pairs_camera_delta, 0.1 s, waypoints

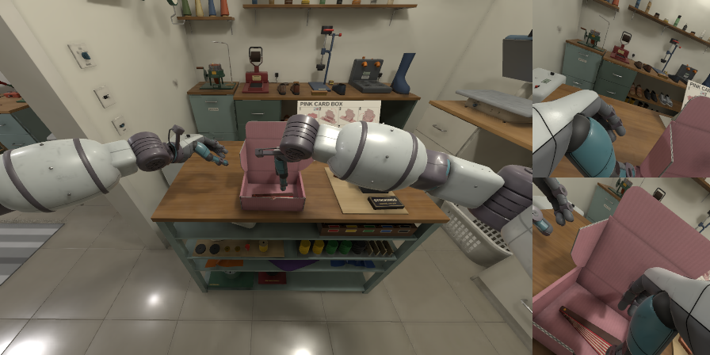R 57 3 655, 2 77 64, -5 -64 77, 63, tips 21 16 153, 30 100 155, 5 100 155. L -166 -79 683, 76 35 54, 25 62 -74, 48, tips 21 -24 153, 30 -92 154, 6 -92 154. Base. Head 0 40. Camera 1363, 0 -77 -64

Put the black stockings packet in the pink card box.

R: position x=+55 y=+6 z=-10 rotation rx=+0.0 ry=-4.2 rz=-3.5 grip=+19 thumb thumb_x=+0 thumb_y=-11 thumb_z=+0 index index_x=+0 index_y=+10 index_z=+0 middle middle_x=+0 middle_y=+11 middle_z=+0 | L: position x=+0 y=+0 z=+0 rotation rx=+0.2 ry=-0.1 rz=+0.3 grip=+1 thumb thumb_x=+0 thumb_y=+0 thumb_z=+0 middle middle_x=+0 middle_y=+0 middle_z=+0 | base forward=+0 left=+0 turn_left=+0.0 | head pan=+0.6 tilt=-0.1
